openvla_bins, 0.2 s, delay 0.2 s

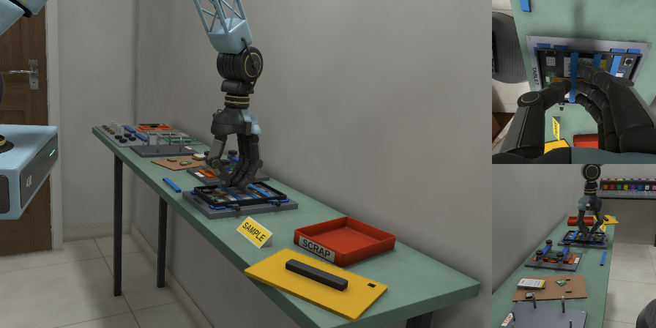R -36 35 1094, -8 97 24, 87 -5 49, 7, tips 0 -16 176, 30 14 178, 0 15 178, -30 14 178. Camera 360, 8 -97 -23

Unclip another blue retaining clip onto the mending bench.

128 128 128 128 130 129 13 128 128 128 128 128 128 128 128 128 128 128 128
